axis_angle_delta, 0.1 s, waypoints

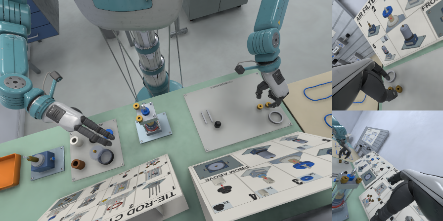R 524 -1 203, 4 47 -88, 44 78 44, 96, tips 15 -12 123, 21 106 124, 4 106 125. L 304 508 63, 1 0 -100, -65 -76 -1, 20, tips 15 -23 125, 15 -71 126, 7 -43 74. Base. Camera 658 256 669, -42 -15 -90, -14 99 -10

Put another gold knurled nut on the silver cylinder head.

right position: 0.0 0.0 0.0; thumb: 0.0 0.0 0.0; index: 0.0 0.0 0.0; middle: 0.0 0.0 0.0
left position: -0.1 0.0 -1.4; rotation: 0.30 0.12 -0.94 0.1; gripper: 1.9; thumb: 0.0 0.0 0.0; index: 0.0 0.0 0.0; middle: 0.0 0.0 0.0
base: 0.0 0.0 0.0
